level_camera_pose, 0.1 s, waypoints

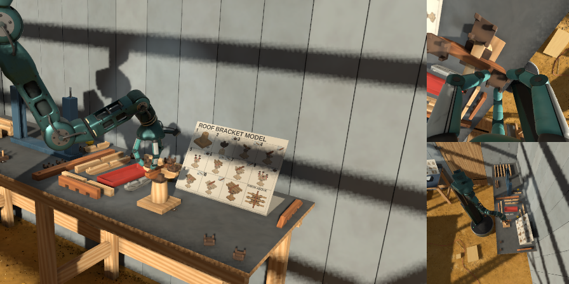R -193 507 1379, 0 100 0, -52 0 -85, 36, tips 0 -25 152, 23 13 152, -23 13 152. Base. Camera 696, 2 29 96, 100 -7 0
R452627595500600500448500415036t500500500i500500500m500500500 B500500500

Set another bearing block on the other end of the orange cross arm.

R452627595500600500448500415021t500501500i493494497m508494497
